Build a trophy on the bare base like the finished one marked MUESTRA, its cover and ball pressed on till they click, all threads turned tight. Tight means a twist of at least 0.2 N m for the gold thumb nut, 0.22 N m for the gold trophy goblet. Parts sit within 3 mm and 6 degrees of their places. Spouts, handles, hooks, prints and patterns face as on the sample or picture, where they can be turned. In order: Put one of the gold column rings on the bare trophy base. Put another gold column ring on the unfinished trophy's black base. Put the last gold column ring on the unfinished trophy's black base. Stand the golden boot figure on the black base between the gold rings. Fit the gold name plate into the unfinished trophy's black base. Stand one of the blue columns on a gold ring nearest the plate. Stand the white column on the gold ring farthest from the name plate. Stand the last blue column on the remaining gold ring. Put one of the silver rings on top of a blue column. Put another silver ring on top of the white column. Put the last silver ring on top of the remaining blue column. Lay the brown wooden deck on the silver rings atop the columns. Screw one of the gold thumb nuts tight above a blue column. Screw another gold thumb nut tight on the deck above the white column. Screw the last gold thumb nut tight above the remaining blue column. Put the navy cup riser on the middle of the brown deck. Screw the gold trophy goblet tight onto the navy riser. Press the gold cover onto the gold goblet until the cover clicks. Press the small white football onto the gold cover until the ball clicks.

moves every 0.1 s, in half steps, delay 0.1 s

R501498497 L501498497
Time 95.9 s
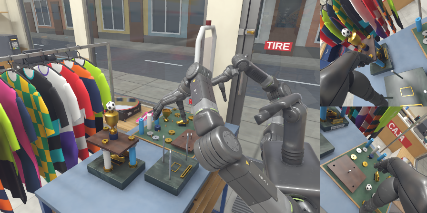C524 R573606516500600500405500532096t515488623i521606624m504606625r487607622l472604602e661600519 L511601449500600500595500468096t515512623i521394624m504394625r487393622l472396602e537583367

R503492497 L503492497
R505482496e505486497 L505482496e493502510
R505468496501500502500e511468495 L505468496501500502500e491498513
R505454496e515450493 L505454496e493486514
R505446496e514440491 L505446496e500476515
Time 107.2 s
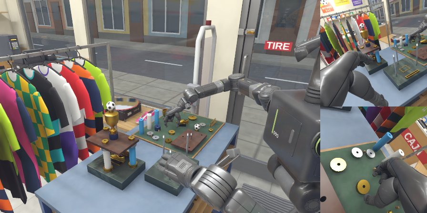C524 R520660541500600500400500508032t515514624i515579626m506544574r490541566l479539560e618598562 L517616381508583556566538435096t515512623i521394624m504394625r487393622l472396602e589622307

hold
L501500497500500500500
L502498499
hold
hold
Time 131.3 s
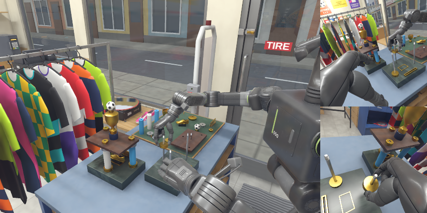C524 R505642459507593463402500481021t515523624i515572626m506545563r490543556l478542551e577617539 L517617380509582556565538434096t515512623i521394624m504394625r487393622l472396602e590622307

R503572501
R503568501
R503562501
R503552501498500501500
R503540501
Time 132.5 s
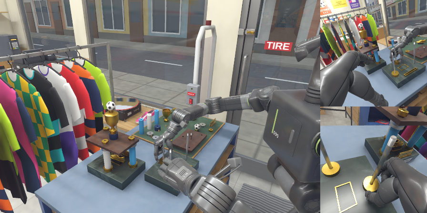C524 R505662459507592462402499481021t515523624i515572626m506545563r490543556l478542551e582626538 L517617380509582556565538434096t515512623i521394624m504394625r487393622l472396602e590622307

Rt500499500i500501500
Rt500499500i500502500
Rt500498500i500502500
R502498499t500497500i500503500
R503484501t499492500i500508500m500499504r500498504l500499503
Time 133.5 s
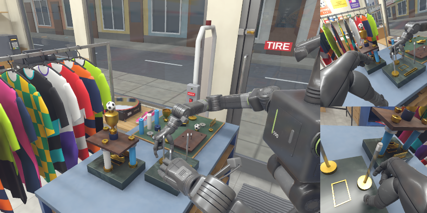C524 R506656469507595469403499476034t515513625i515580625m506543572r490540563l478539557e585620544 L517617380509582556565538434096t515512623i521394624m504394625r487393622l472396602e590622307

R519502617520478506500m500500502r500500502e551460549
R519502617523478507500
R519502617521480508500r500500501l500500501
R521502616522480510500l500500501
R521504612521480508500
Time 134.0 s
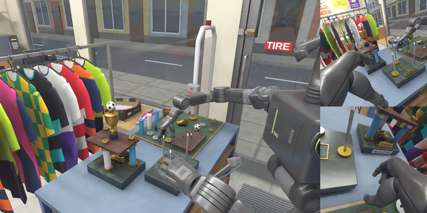C524 R510657497505599487409499459032t515514624i515579626m506543574r490541565l479539559e598611554 L517617380509582556565538434096t515512623i521394624m504394625r487393622l472396602e590623307

R519506603519482509500
R515510575514486507500
R510514546509492505500
R505510520
R501502506503498501500
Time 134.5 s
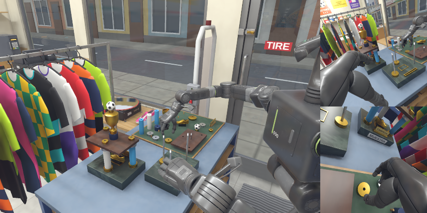C524 R513660517500600499414500449032t515514624i515579626m506543574r490541566l479539559e606608558 L517617380509582556565538434096t515512623i521394624m504394625r487393622l472396602e590623307

R502498499
hold
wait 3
R501498497
hold
hold
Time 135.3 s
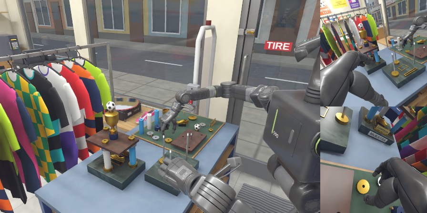C524 R513660518500600500414500448032t515514624i515579626m506543574r490541566l479539559e606608558 L517617380509582556565538434096t515512623i521394624m504394625r487393622l472396602e590623307

hold
R501510497
R503524497
R503540497
R503544497
R501540497
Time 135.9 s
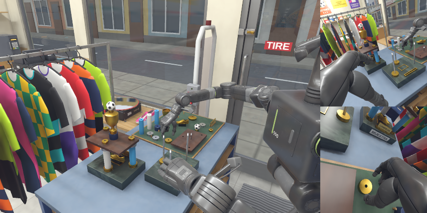C524 R513665517500600500414500448032t515514624i515579626m506543574r490541566l479539559e605610558 L517617380509582556565538434096t515512623i521394624m504394625r487393622l472396602e590623307

R502530499
R502516499500500500500
hold
hold
hold
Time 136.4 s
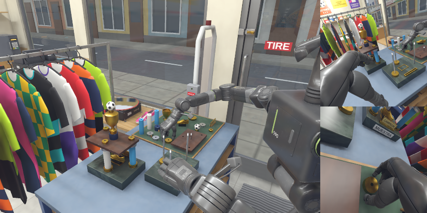C524 R513671517500600500414500448032t515514624i515579626m506543574r490541566l479539559e605612557 L517617380509582556565538434096t515512623i521394624m504394625r487393622l472396602e590623307

Rt500503500i500497500
Rt500508500i500495500
Rt500510500i500494500
Rt500504500i500494500
Rt500503500i500494500
Ri501496499
Rt500506499i501492498m500500498r500500499l500500499
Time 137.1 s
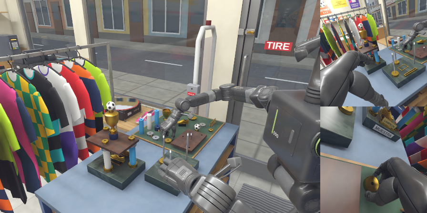C524 R513671517500600500414500448022t515522624i514574626m507543574r490541566l479539559e605612557 L517617380509582556565538434096t515512623i521394624m504394625r487393622l472396602e590623307

Rt501511497i502488497m500500497r500500497l501500497
Rt501512497i501488498m500500497
R500496500t501513497i501488498m500500497r500500497l501501497
R502482499m500500497r500500497
R503464497m500500497l500500498
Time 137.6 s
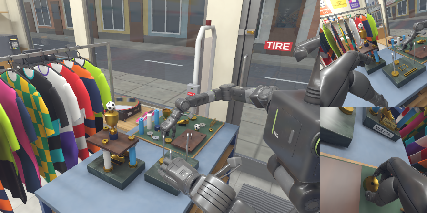C524 R513671517500600500414500448020t515523624i515572625m507543570r490541562l479540556e605612557 L517617380509582556565538434096t515512623i521394624m504394625r487393622l472396602e590623307

R507440481500504500500m500500497r500500497l500500498
R514426463500508500500
R521418440500512500500m500500497r500501497l500501498
R528420423500514500500
R531422415500514500500m500500497l500501498
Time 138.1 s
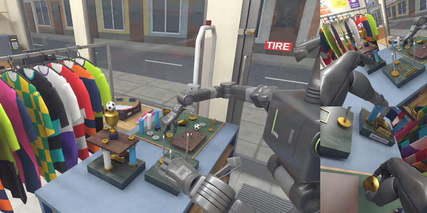C524 R516656509500600500412500453020t515523624i515572625m507543566r490541558l479541553e605608558 L517617380509582556565538434096t515512623i521394624m504394625r487393622l472396602e590623307

R531422415500514500500m500501498r499501499e472488491
R529424416500516500500
R529424416500516500500
R531424415500516500500m500501499r500501499
R531422415499516498500
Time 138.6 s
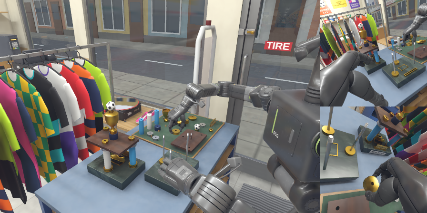C524 R523638489500600500406500465020t515523624i515572625m507544563r490542557l478541551e595606554 L517617380509582556565538434096t515512623i521394624m504394625r487393622l472396602e590623307

R531424415499516498500
R531426415500514500500
R530432418500514500500
R527444426500514500500
R520476449
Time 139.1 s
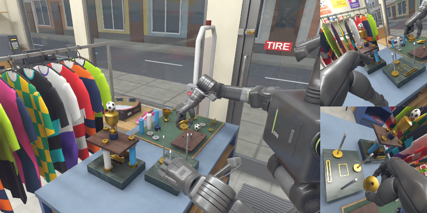C524 R530620468500600500403500477021t515523624i515572625m507545562r490543556l478541551e576603541 L517617380509582556565538434096t515512623i521394624m504394625r487393622l472396602e590622307

R512506473500504500500
R507516492
hold
hold
hold
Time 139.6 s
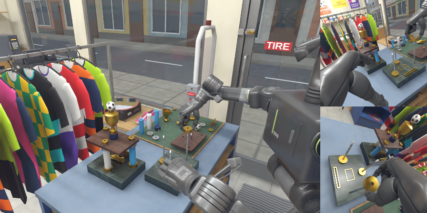C524 R532621463500600500402500480021t515523624i515572625m507545562r490543556l478541551e573604538 L517617380509582556565538434096t515512623i521394624m504394625r487393622l472396602e590622307

hold
hold
hold
R502498504
hold
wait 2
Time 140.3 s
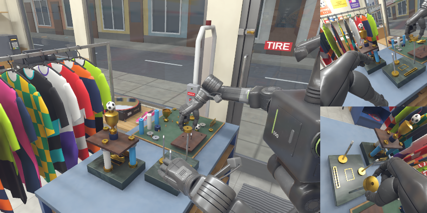C524 R532621463500600500402500480021t515523624i515572625m507545562r490543556l478541551e573604539 L517617380509582556565538434096t515512623i521394624m504394625r487393622l472396602e590623307

R504506500
R509514500498502501500
R509518500e508504507
R506514499
R503512501
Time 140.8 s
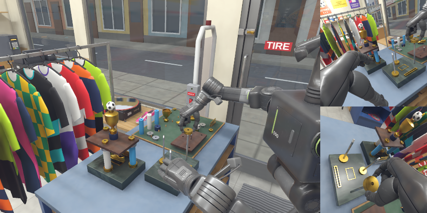C524 R533624463500600499402500481021t515523624i515572625m507545562r490543556l478541551e575605540 L517617380509582556565538434096t515512623i521394624m504394625r487393622l472396602e590623307

R503508501
R503506501
hold
hold
hold
R503512501497500499500
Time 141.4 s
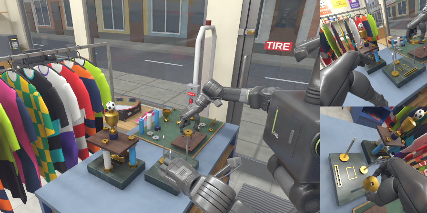C524 R533625463500600499402500481021t515523624i515572625m507545562r490543556l478541551e575606540 L517617380509582556565538434096t515512623i521394624m504394625r487393622l472396602e590623307

R502526504490500498500
R503534505480500496500
R502534508469498495500
R502530508464500494500
R502532508464500493500
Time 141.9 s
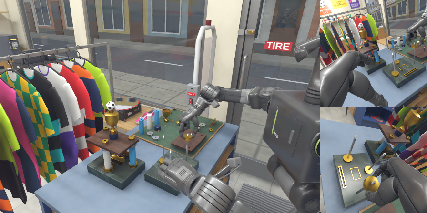C524 R533633463504598481402500481021t515523624i515572625m507545562r490543556l478541551e585611547 L517617380509582556565538434096t515512623i521394624m504394625r487393622l472396602e590623307

R501538506466500494500
R501550506471500494500
R502562504481500498500
R503572501
R502572499
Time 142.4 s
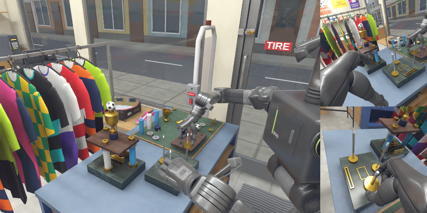C524 R533645464507592463402500481021t515523624i515572625m507545562r490543556l478541551e596616552 L517617380509582556565538434096t515512623i521394624m504394625r487393622l472396602e590623307

R502570499
R502560499
R503552501
R503538501
R502530499
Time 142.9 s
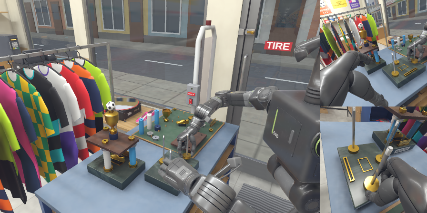C524 R533660464507592463402500481021t515523624i515572625m507545562r490543556l478541551e599621552 L517617380509582556565538434096t515512623i521394624m504394625r487393622l472396602e590623307

R502516499
hold
hold
Rt501506499i501494499
Rt499500500i500499500
Rt500499500i500501500
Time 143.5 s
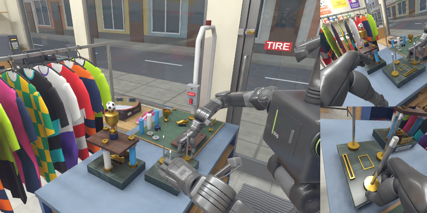C524 R533662464507593463402499481021t515523624i515573625m507545562r490543556l478541551e599622552 L517617380509582556565538434096t515512623i521394624m504394625r487393622l472396602e590623307

Rt500498500i500501500
Rt500498500i500502500
R501498502t500497500i500503500
R501488502t500494500i500505500m500499504r500500503l500500502e496488502
R501470502t499493500i500505500m500498507r500499504l500499503
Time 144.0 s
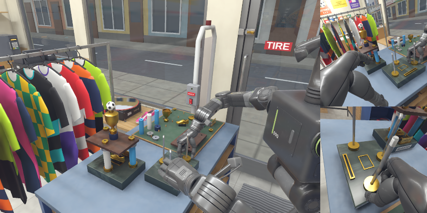C524 R533662464507593463402500481027t515519624i514577625m507545563r490543557l478541551e599621552 L517617380509582556565538434096t515512623i521394624m504394625r487393622l472396602e590623307

R502444499t500496500m500499508r500498507l501498506
R502426499i501500500m500500506
R502416499m500500504r500501503l500500503
R502418499i500499500m500500503r500500502l500500502
R502436499l500500502
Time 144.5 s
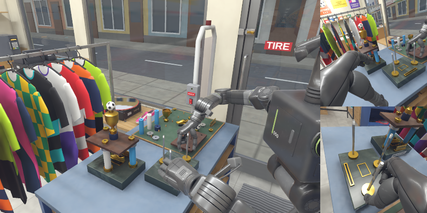C524 R533645464507593463402499481031t515515624i515579625m507543573r490541564l478540558e596615552 L517617380509582556565538434096t515512623i521394624m504394625r487393622l472396602e590623307

R500454500t500500501
R501476502r500499501
hold
Rr500500501
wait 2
Ri500502501m500500501
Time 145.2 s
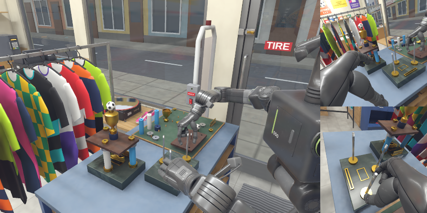C524 R533640464507593463402500481031t515515625i515578625m507543574r490540566l478540559e595614552 L517617380509582556565538434096t515512623i521394624m504394625r487393622l472396602e590623307

Rt500494501i502508502m499501512
R502498499t500484501i505516501m498512533
Rt500477499i507522499m499541546
Rt500480497i506517497m501555535
Ri504510498m502544516
Rm501526502
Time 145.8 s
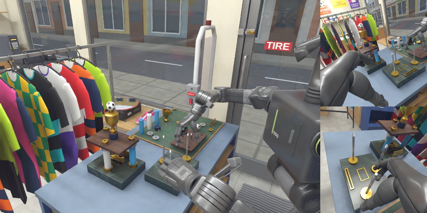C524 R533640464507593463402500481091t515490624i522603625m506590625r490540566l479540559e595614552 L517617380509582556565538434096t515512623i521394624m504394625r487393622l472396602e590623307

hold
hold
R502486508500496500500t500510501i500495501m500494499
R504478522503492501500t500516501i500489501m500488499
R504484556506482504500t500515501i500488501m500488500
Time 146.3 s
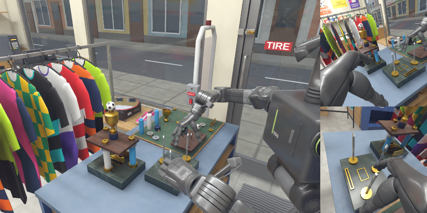C524 R533638465508593463402500479093t515494624i523602625m506602625r490540566l479540559e596612553 L517617380509582556565538434096t515512623i521394624m504394625r487393622l472396602e590623307

R507502583509472505500t500513500i500489500m500488500
R509512606509464505500t500513500i500489500m500487500
R509514610510460507500t500513500i500490500m500488500
R507516611511460506500t500505500i500489500m500488500
R506516609511460506500t500503500i500495500m500495500
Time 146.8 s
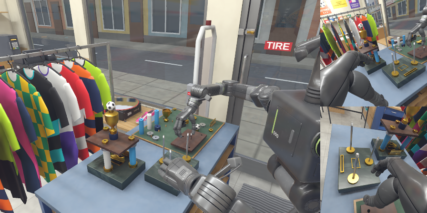C524 R534640487512595472411498455052t515516624i523583626m506581625r490540566l479540559e612603561 L518617380509582556565538434096t515512623i521394624m504394625r487393622l472396602e590623307

R509516610511460506500t500502500i500495500m500496500
R509516610510460508500t500501500i500499500m500499500
R509516610510460508500t500506499i500496499m500496499r500500498l500500499
R509516610509460509500t500501500i500499500m500499500r500499500l500499500
R509516610509458509500t500505500i500496500m500497500r500500499
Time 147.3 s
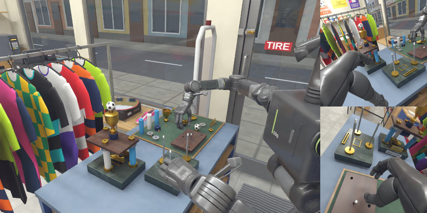C524 R536644514513598485430499429041t515520624i523576625m506575625r490540565l478539559e619599562 L517617380509582556565538434096t515512623i521394624m504394625r487393622l472396602e590623307

R509516610508458512500t500498500i500499500m500501500r500500501
R509516610508460512500t500498500m500501500
R511516610508460512500i500501500
R511516610508460512500
R510516608507460510500e470518492
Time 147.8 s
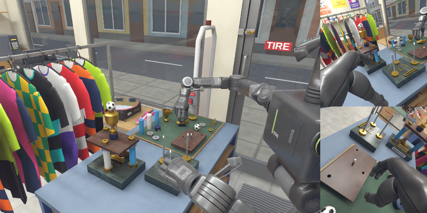C524 R538648542507600494458498409042t515519624i523575625m506575625r490540566l478539559e617601562 L517617380509582556565538434096t515512623i521394624m504394625r487393622l472396602e590623307

R509516606507462510500
R508516598507464510500
R506518570506474508500
R505518544504482505500
R502510519
